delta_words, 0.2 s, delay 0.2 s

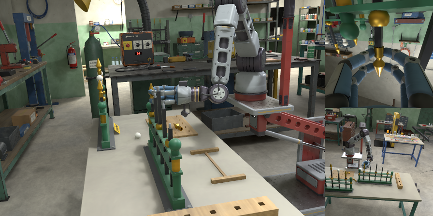R -50 252 1119, -100 -1 8, -8 2 -100, 12, tips 18 -14 146, 18 15 146, -18 16 146, -18 -16 146. Base. Camera 505, -1 26 96, 100 5 0

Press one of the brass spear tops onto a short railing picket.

R down 12 away 1 tipaway 0 close 12t501519491i502473486m500471485r500528486 B500500500
